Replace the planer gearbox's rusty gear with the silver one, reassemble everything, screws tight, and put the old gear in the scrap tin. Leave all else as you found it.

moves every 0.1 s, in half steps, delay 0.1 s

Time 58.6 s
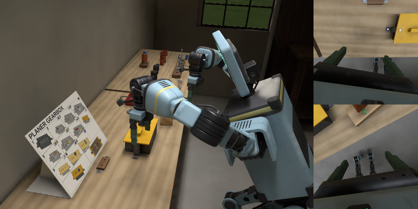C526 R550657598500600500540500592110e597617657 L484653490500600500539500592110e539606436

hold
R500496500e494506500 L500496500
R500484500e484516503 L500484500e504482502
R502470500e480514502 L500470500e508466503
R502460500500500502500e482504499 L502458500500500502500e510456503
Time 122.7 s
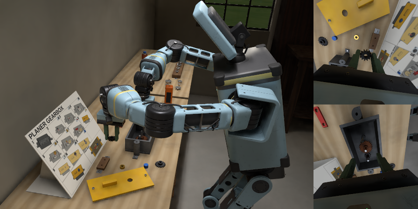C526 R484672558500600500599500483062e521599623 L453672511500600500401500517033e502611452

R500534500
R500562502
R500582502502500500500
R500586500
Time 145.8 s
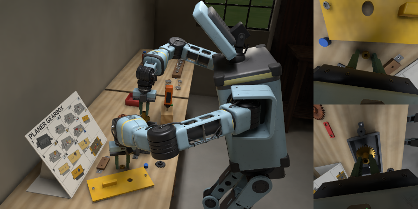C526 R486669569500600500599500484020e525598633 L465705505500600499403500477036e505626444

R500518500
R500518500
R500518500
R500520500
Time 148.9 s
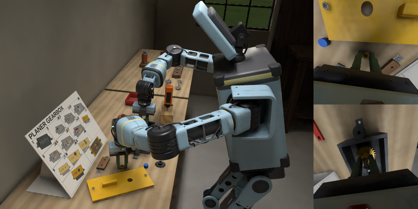C526 R486688569500600500599500484020e523608632 L464705505500600499403500477022e505626444

hold
hold
hold
hold
R500492500
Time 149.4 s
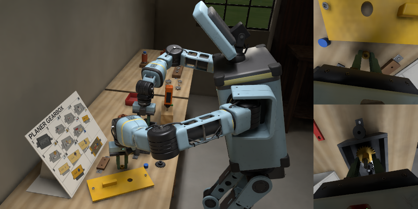C526 R486687569500600500599500484035e523608632 L464705505500600499403500476022e506626444

R500480500 L500498502
R500460500 L500486502
R500442500500500500510 L500470500
R497440505 L502446502500502500500
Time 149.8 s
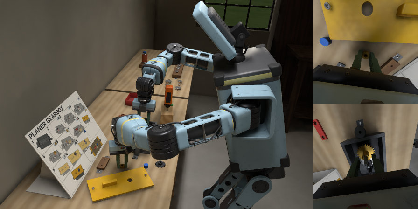C526 R486681569500600500599500484035e523606633 L464703505500600499403500477022e505626444

R490454512 L505428505500506500500
R472482529 L511424531500514500500
R453508548 L522434559500520498500e483466533
R440524563 L530454584500520498500e476474553
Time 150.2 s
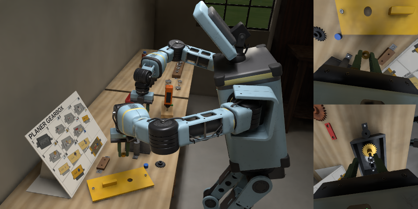C526 R481674573500600500599500484045e524601635 L466688510500600500401500484022e505620443

R433528570 L532474596500520500500e474488565
R433530570 L537488601500518500500e476498575
R432528568 L537490601500518500500e479498581
R434534566500500502500 L537492601500518500500e484498584
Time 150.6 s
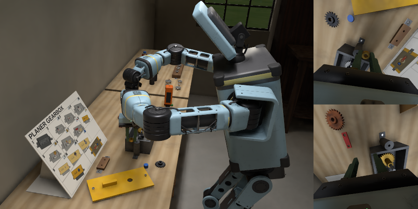C526 R467680588501600500599499484045e524607637 L474683531500600500400500498022e500617457

R440548563 L537494599500518500500e488500585
R451554549 L534492594500516500500e494498582
R467562530 L530496584500516500500e497500576
R482552515 L522506559502512500500
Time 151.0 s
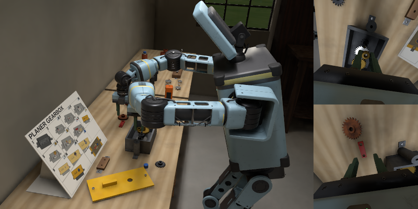C526 R455690600501600500599499484045e523615633 L481681552500600499401500511022e497616475

R493536505 L511516529502508500500
R496514501 L501512508
L500506500
L500500500
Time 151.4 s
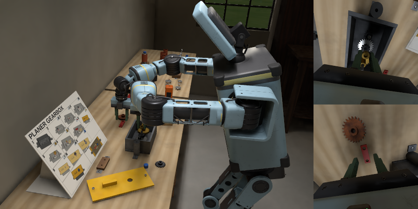C526 R454697602500600500599500484045e522621631 L483684558500600500401500516022e497618483

hold
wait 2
R500516500500500500488 L500504500
R500532500 L500508500
R500536500 L500510502
